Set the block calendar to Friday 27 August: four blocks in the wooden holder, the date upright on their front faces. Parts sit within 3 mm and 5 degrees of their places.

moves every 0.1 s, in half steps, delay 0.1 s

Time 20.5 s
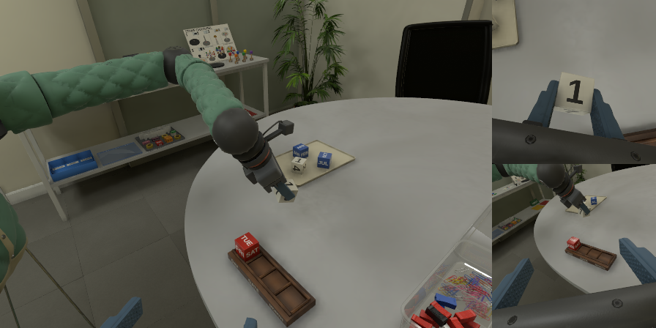C531 R485569288523528593597499476110e401648194 L519605383550583526525515404039e445549485

L449518404494464472500e570512398
Re503500502 L454520417495466475500e566476397
L469512446496474481500e546462420
L479508470499482487500e530474443
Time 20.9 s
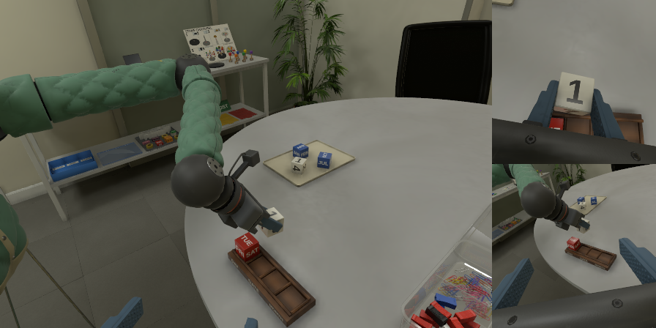C531 R485569288523528593597499476110e402647194 L509609362558574536549503413039e459550466

Le513492473
L496496499
hold
hold
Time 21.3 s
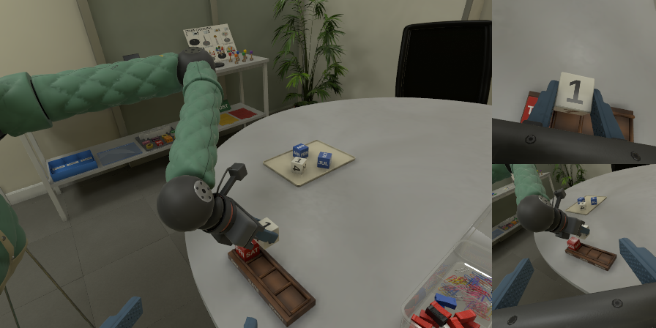C531 R485569289523528593597499476110e402647194 L507610358559570540556500417039e462546459

hold
L499498502
L499498502
hold
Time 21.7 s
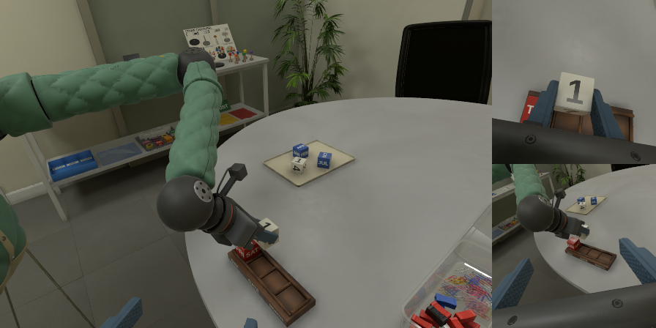C531 R485569288523528593597499476110e402647194 L507610358559571540556500417039e462546459

hold
hold
hold
L499496502
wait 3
L500498493e507490486
L502502482e512478474
L504504464e520472451
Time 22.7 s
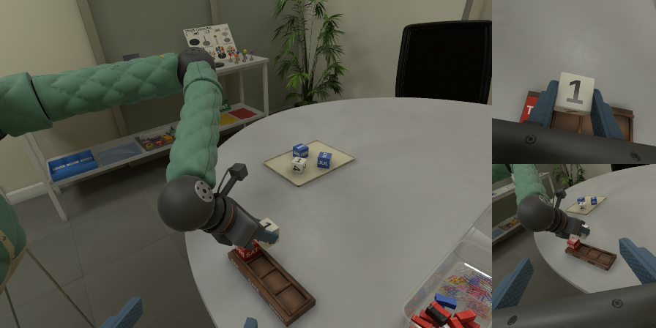C531 R485569289523528593597499476110e401647194 L507610358559571540556500417039e463545458

L507512449e526468436
L509512446e527464427
L507520454499500497500e523488436
L503532471e516510458
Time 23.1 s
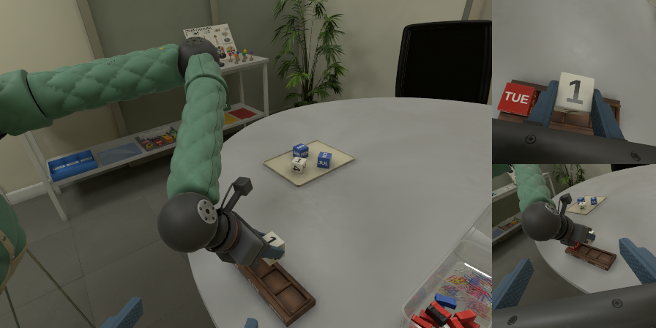C531 R485569288523528593597499476110e402647194 L509612348559570540556500417039e467537447

L502540487
L499538497
L498530499
L497524501
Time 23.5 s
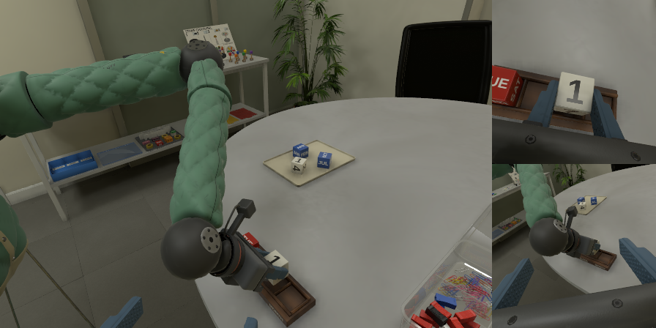C531 R485569289523528593597499476110e402647193 L510620344559570540556500417039e469540441

L497518501
L497510501
L499504502500500500515
hold
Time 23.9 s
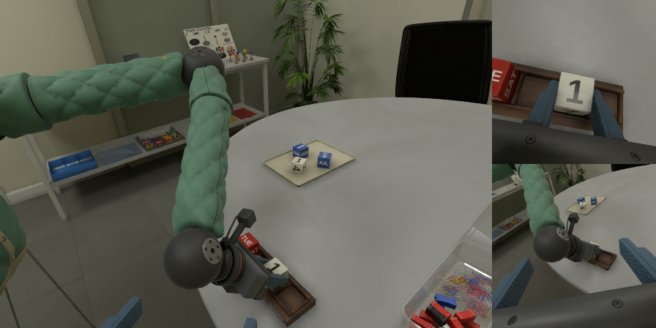C531 R485569288523528593597499476110e402647193 L510625344559570540556500417039e470543440

hold
hold
hold
hold
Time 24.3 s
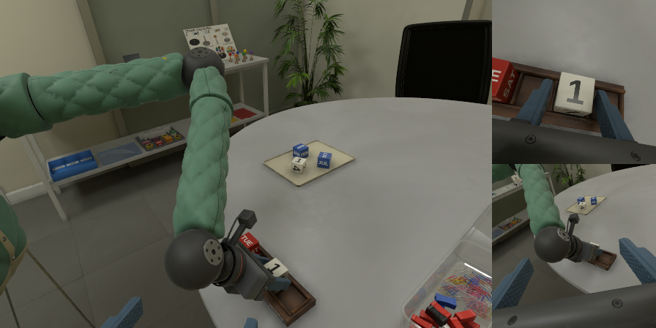C531 R485569288523528593597499476110e402647193 L510625344559570540556500417054e470543440

hold
L497486501
L498474503
L502454511494498501500
L510440525486498503500e482480546
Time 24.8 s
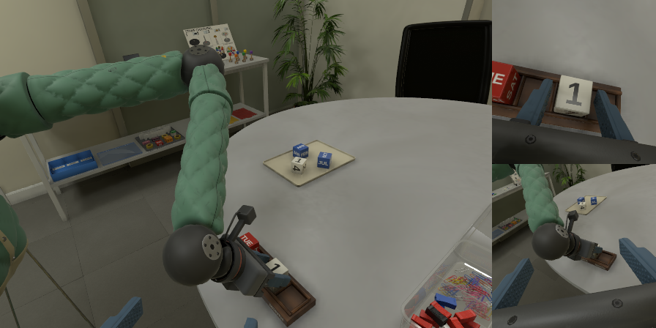C531 R485569288523528593597499476110e402647193 L510622344559570540556500417054e470542441

L523434556475496505500e463480588
L532444581468494508508e448494614
L541458601467490510500e438506622
L547468610472490510500
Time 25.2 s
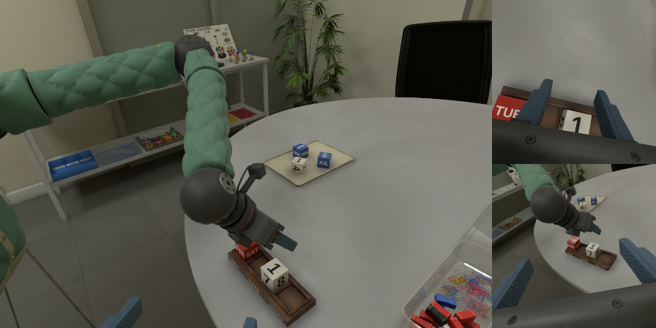C531 R485569289523528593597499476110e402647194 L515610357555579528560487421055e462538458

L550476612477490509500
L551484615482490509500e441514586
L552488621484490509500e443510575
L550492620487490508500e449512562
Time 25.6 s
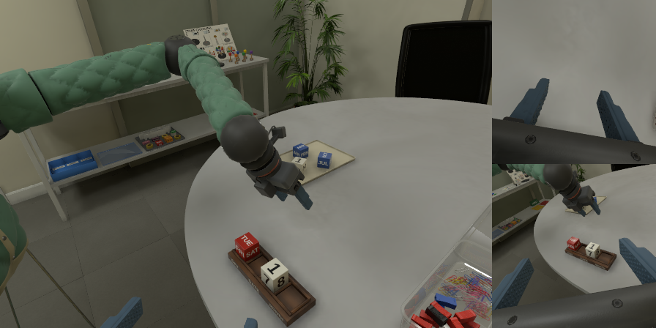C531 R485569288523528593597499476110e402647193 L526606380547586519566480428062e448540480

L552496621490488508500e457518551
L551500618492488509500e465512539
L552502621496486509500
L553504624499486509500
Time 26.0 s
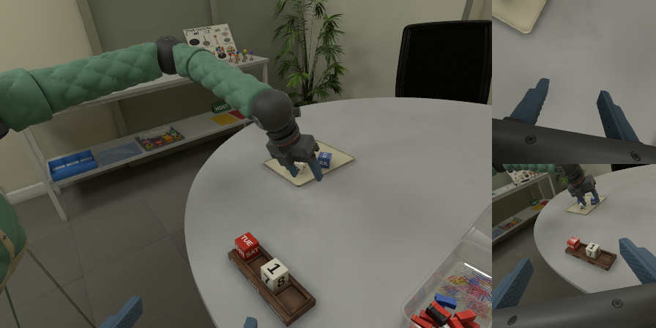C531 R485569288523528593597499476110e401647194 L537606405540590517573480435062e438541493

L550508620502486508500
L551512625503484509500e493508507
L551514622508482510500
L550514617512482508500
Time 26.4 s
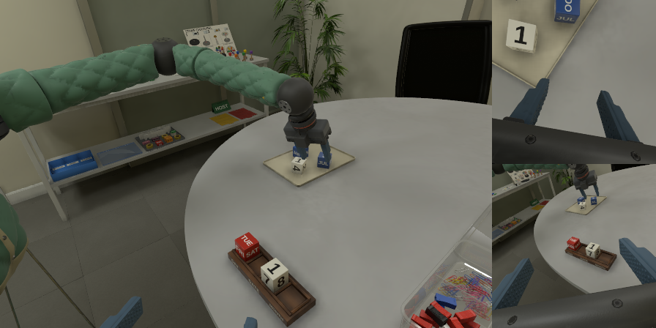C531 R485569289523528593597499476110e401647194 L548609430531593521581486443062e433543497

L548520609516480508500
L541522594519480508500
L529516565517484507500
L515508539512490503500
